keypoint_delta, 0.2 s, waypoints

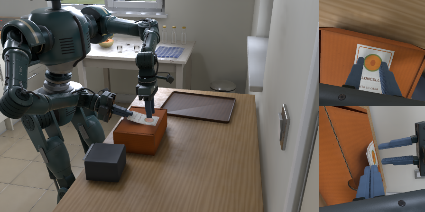R -122 584 1195, 94 25 -21, 25 -97 -6, 0. L -38 569 1178, 7 100 -3, -23 -1 -97, 30. Base. Camera 1536, 0 42 91, 100 1 0

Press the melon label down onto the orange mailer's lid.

R500499500499505501502496501 L499517496502499499502499499 B500500500
